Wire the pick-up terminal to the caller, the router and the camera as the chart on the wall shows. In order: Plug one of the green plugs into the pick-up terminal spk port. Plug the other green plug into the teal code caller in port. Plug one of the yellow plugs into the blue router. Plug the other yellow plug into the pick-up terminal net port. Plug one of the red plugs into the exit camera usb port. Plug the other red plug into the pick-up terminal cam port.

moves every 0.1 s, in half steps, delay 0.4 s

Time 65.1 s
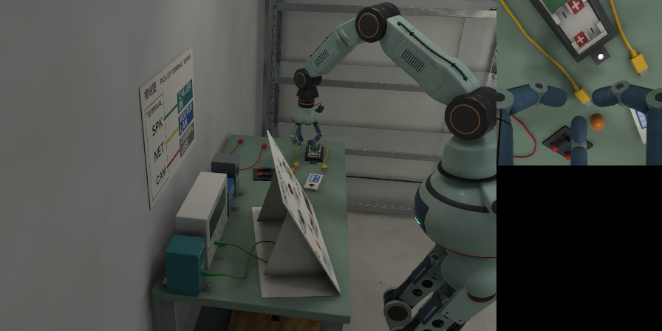C526 R556680663500600500526500403030t500477633i520512633m480511633e598561612

R481558494500494500500
R489548496
R496538497
R500526500
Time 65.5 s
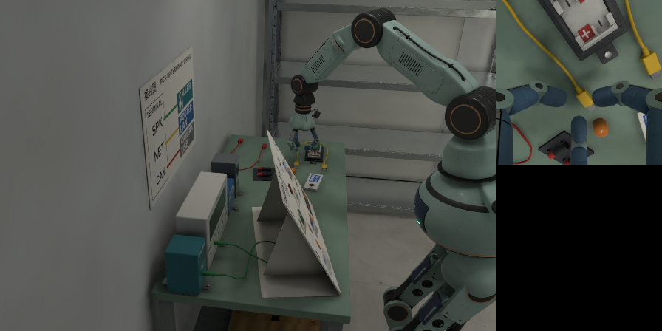C526 R552690661500600500529500404030t500477633i520512633m480511633e593569613

R500512500
R500504500
hold
hold
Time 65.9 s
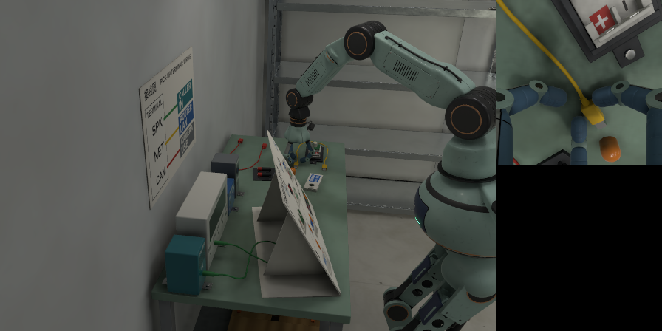C526 R550699660501600500531500405030t500477633i520512633m480511633e591576615

Rt500506500i495497500m505498500
hold
Rm505498500
Rt500504500i495497500m505497500
Rt500503500i495497500m504497500
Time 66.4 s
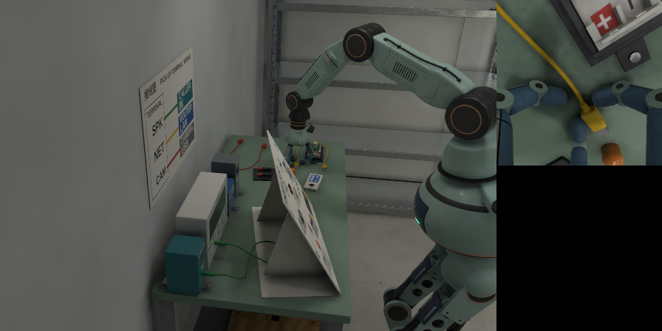C526 R550700661500600500531500405028t500478633i519511633m481511633e591576615

Rt500504500m502498500
Rt500504500i500500499m500500499
Rt500504500m500501499
Rt500505500
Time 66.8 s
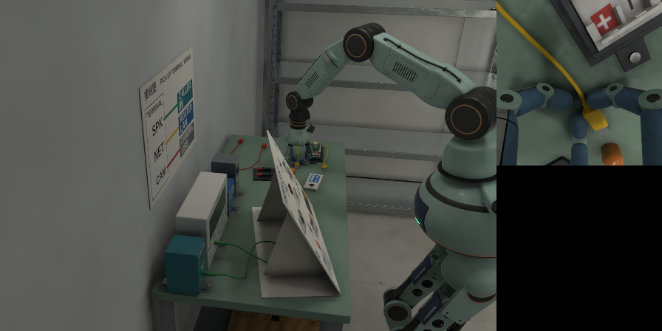C526 R550700661500600500531500405016t500485633i514508633m486508633e591576615

Rt500505500
Rt500505500
Rt500501499i499500499m501500499
Rt500501498i496498498m504498498
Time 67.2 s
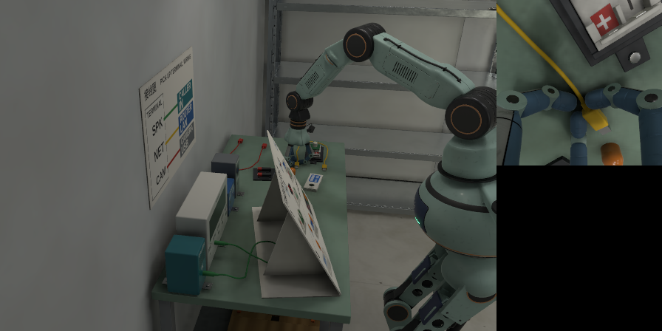C526 R550700661500600500531500405013t500490633i514508633m485508633e591576615

Rt500503496i492496495m507496495
Rt500505496i490495494m510495494
hold
R500498500t500503498i493496496m506498497
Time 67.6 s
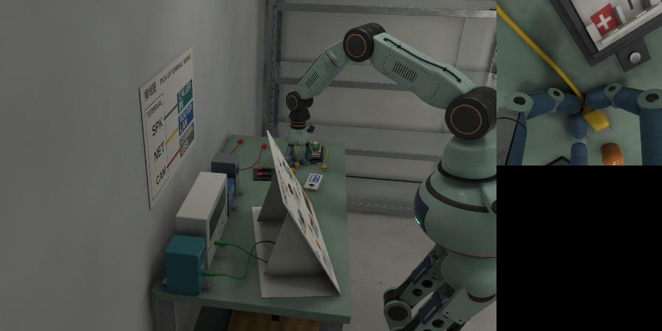C526 R550700661500600500531500405010t500493632i514508632m486508632e591576615

R500492500
R500482500t500503498
R500472500i493496496
R500460500m504499498
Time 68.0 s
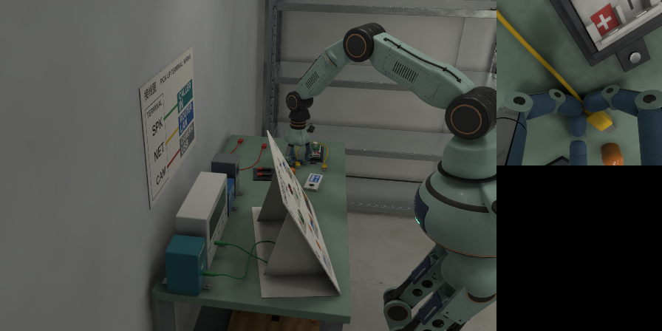C526 R550700661500600500531500405003t500495630i512507631m491504629e591576615

R500452500
R500460500
hold
R500496500
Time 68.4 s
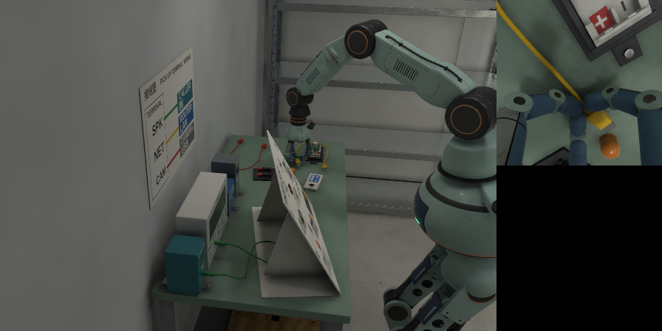C526 R550694661500600500531500405003t500495630i512507631m491504630e592572614

hold
hold
R504472501502504502500t500506496i490494493m508498495
R510442502503512505500t500507496i489493492m509497495
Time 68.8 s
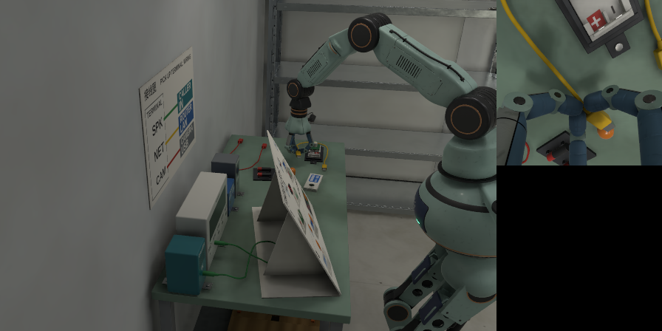C526 R550689661500600500531500405003t500495630i512507631m491503630e593568613

R520420504506520509500i489493492
R527414505508528512500i489493492m509496495
R533412507509532514500t500507496i488492492m509496494
R538420505509532514500
R542424506507532516500
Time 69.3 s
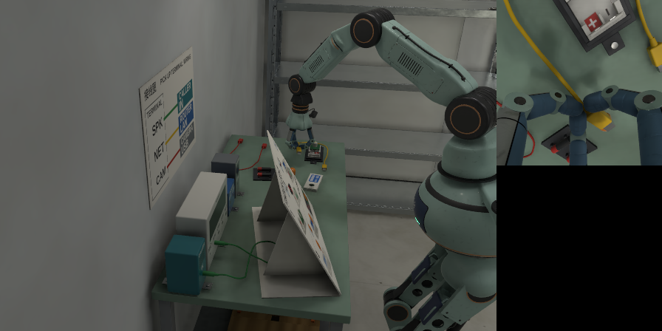C526 R551681661498600502525502403002t500496630i511507631m491504630e597559610

R546426505507534516500
R551426500507532516500t500508495
R558426497505532515500t500508494i487492490m510495492
R567426493505532517500t500508495i488492491m509496493
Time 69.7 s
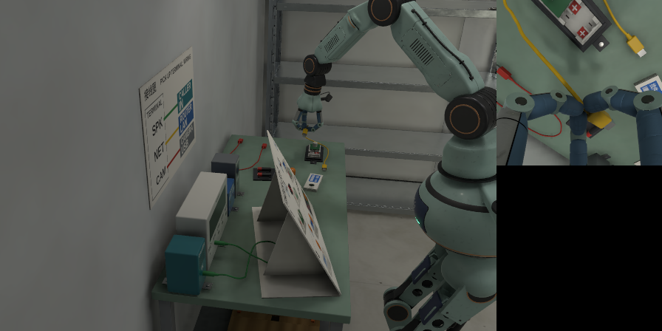C526 R559662662488599511501511401001t500496631i511507632m492504630e608543602

R573428484503532517500t500508494i487491490m510495492
R575436470501532516500t500507495i488492491m509495493
R574444457497532516500t500509494i486491490m511494492
R563458439491532515500t500510493i485490488m513493490
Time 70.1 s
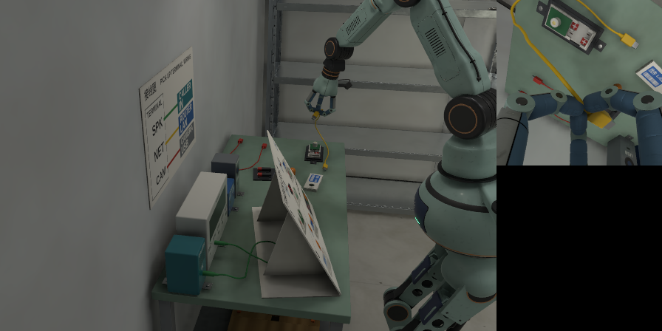C526 R570646663479596520474514404001t500496631i510507632m492504630e621529592

R550472422485530513500t500511491i483489486m514493488
R528490410480528510500m514492488
R507504402476526508500
R485518401473524505500t500511492
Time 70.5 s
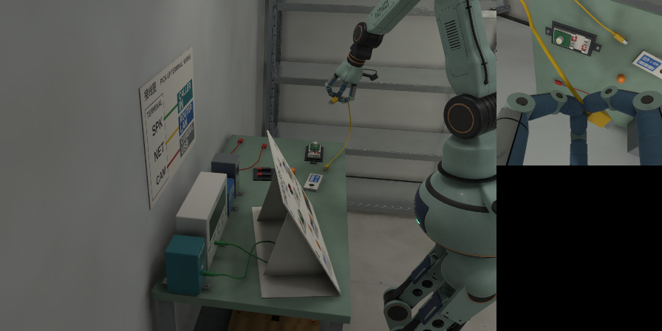C526 R586633655472593526450509414000t500497631i510507632m492504630e634520576

R468528406469524502500
R447536418468522496500
R432540434469518492500m514493488
R417544447470516486500
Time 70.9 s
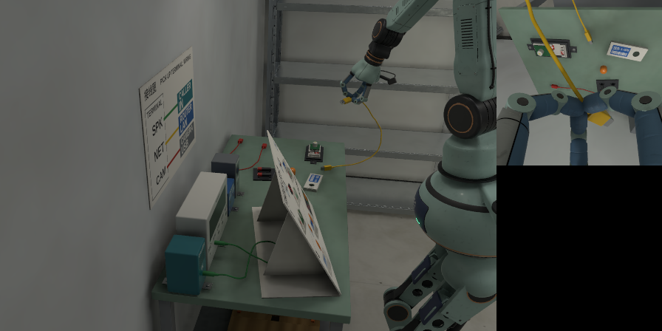C526 R591631635470593519433493426000t500497631i509507632m493503630e640516564

R408546459471514482500m514492488
R404548471473512480500i483489486
R404548479474510479500
R409546486474510477500t500511491
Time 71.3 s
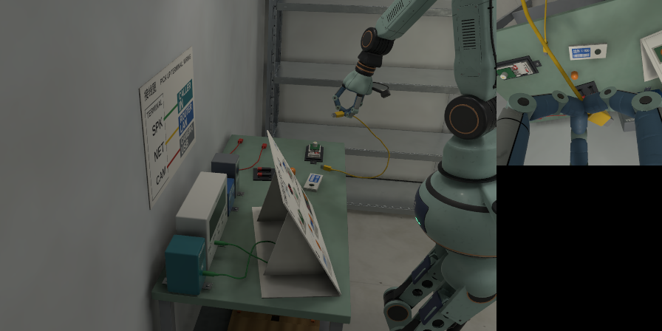C526 R580639618476597502421481442000t500498631i509507632m493504631e632519569

R412544489477510473500
R414544491479508473500
R418544494479508473500
R418548492481510472500
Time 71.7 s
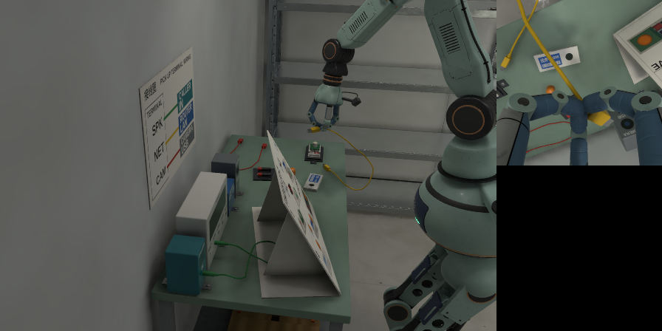C526 R560649611492598484413485453000t500498631i509507632m493503631e611530582

R414554489483512470500
R415560487489512473500
R418568482496514479500
R430572470508518491500
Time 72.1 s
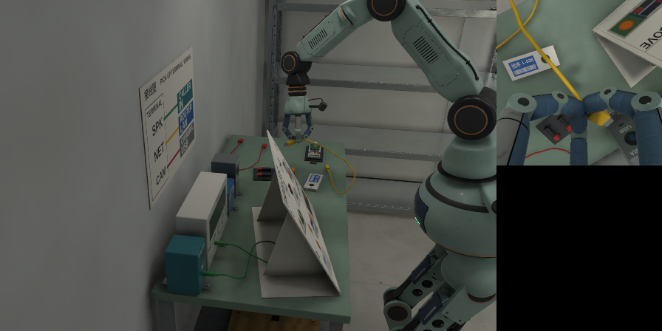C526 R542658609512594469408498461000t500498631i509507632m493503631e590551591

R443574460520520504500
R452568452526518513500
R462558446527514520500
R470548437526508525500
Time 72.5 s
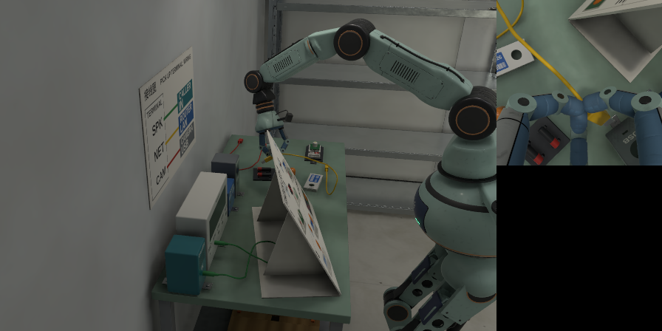C526 R525672605526589462406515470000t500498631i509507632m493503631e575577593

R475536430525502527500
R482520437518498522500
R489508451511496516500
R493502472t500510492i485490487m512493489
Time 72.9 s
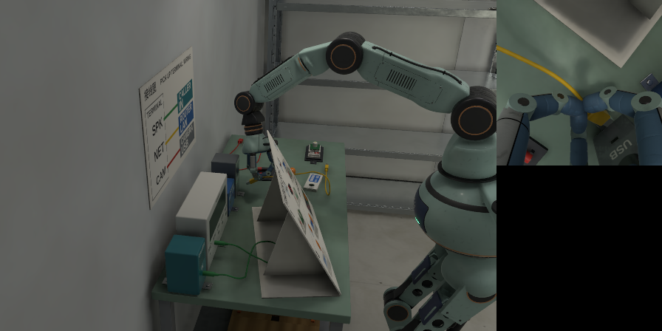C526 R515687594514596476402510484000t500498631i509507632m493503631e572575583

R498500489502498502500t500508494i488491490m510495492
hold
hold
Ri487491490
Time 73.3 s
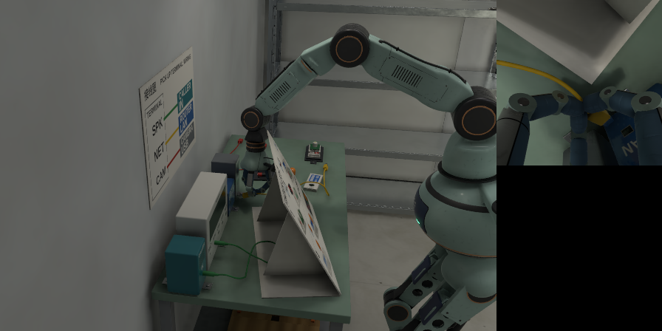C526 R511691582499599488402497482000t500498631i509507632m493503631e572569575

hold
hold
R496498501499502504500
R494496501498504508500
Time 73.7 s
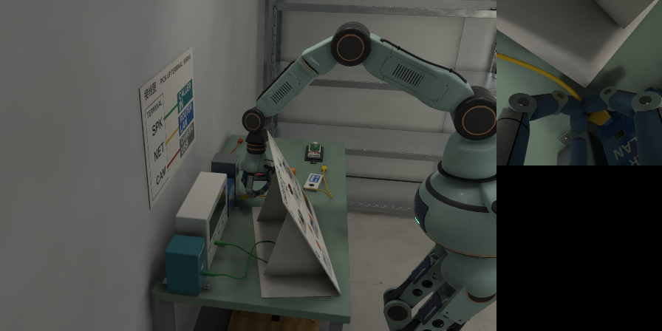C526 R511691582499599488402497482000t500498631i509507632m493503631e572569574

R494496501498506510500
R494496499496506509500
R494496499496506507500
R494496499499504506500
R496498499499502504500
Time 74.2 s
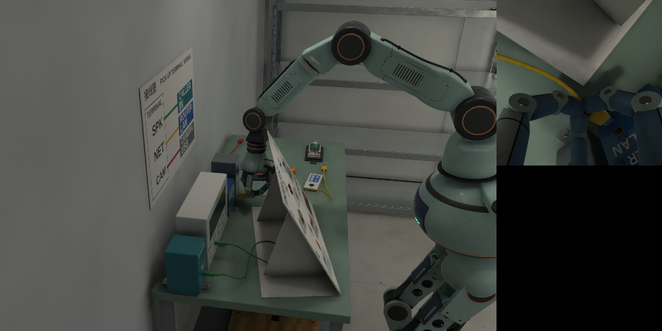C526 R510691582495599487402493484000t500498631i509507632m493503631e573567575

hold
hold
R498500502500496502500
R493500503499494504500
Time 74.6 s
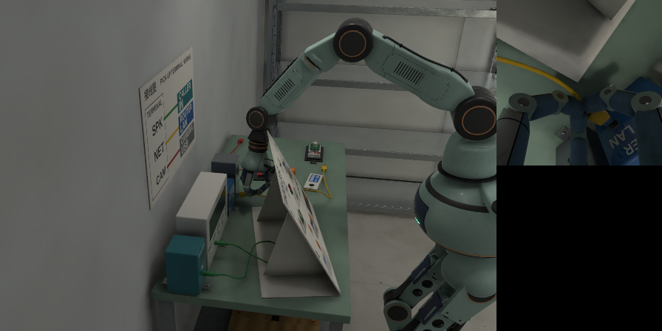C526 R508690582490598486402488488000t500498631i509507632m493503631e574566575

R493500503
R493502503
R492502500
R492504498500502500500
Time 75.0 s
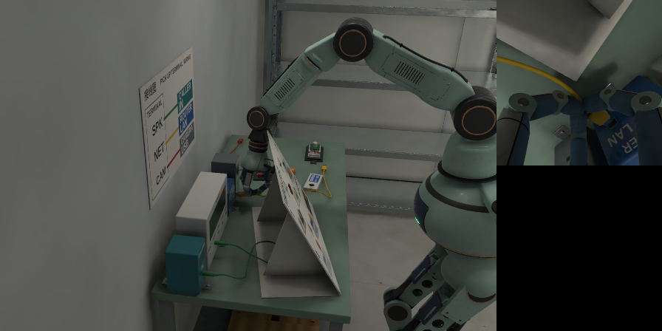C526 R508690582489598485402486486000t500498631i509507632m493503631e574566576

R493508496500506502500
R491512496498512502500t500510493i486490488m511494490
R488510498498516502500t500511492i484490487m513494489
R485504501498516502500t500512491i482489485m514493487
